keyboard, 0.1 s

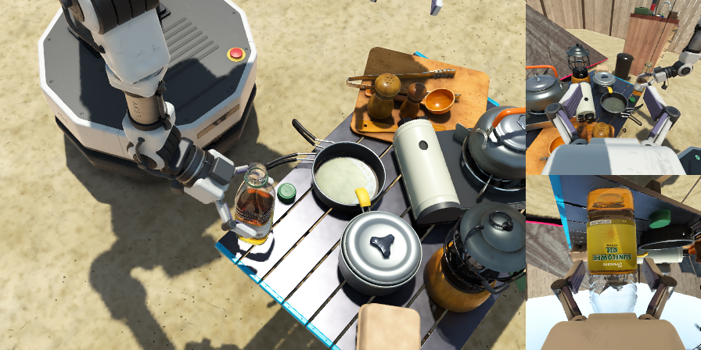R 28 893 444, 78 57 -24, 29 0 96, 90. L 270 703 744, -17 7 -98, -98 -10 17, 96. Camera 1395, 3 87 50, 100 -4 0

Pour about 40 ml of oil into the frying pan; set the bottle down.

R> x36
